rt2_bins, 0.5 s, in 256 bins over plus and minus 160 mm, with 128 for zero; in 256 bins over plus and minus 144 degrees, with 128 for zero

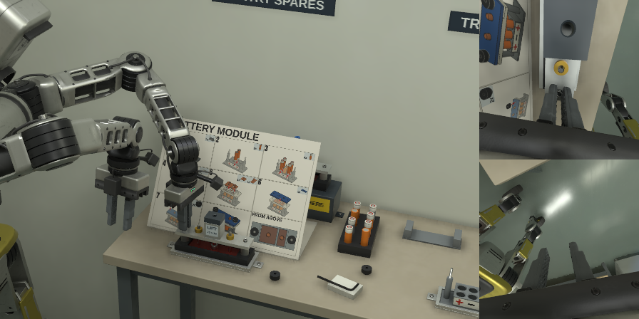R 349 27 196, -5 -17 -98, 95 -30 0, 32. L 443 235 75, 0 0 -100, -31 -95 0, 8. Base. Camera 842 -1295 1078, -15 88 -46, 98 18 3

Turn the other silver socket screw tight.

0 128 128 128 128 128 128 182 129 128 129 128 128 111 254 128 128 128
